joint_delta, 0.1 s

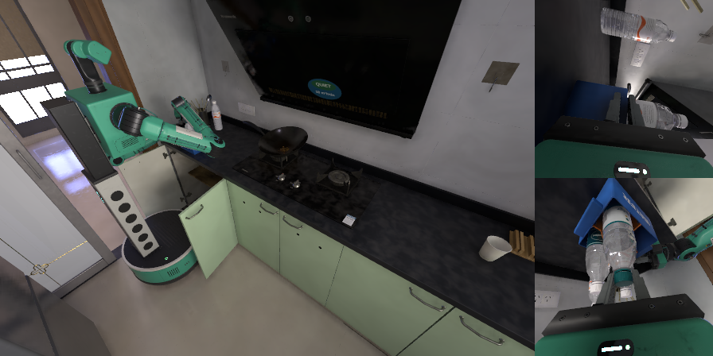R joints 52 26 -59 128 47 -86 30, 485 16 1046, 38 48 -79, -79 62 0, 30. L joints -8 8 0 107 -93 36 13, 567 164 898, 79 -61 0, 0 0 100, 14. Torso joints 702. Base. Camera -283 -1352 1687, 59 51 -63, 63 -78 -3

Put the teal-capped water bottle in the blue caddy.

R499500499499500500500470 L499500499499498499500486 B500500500
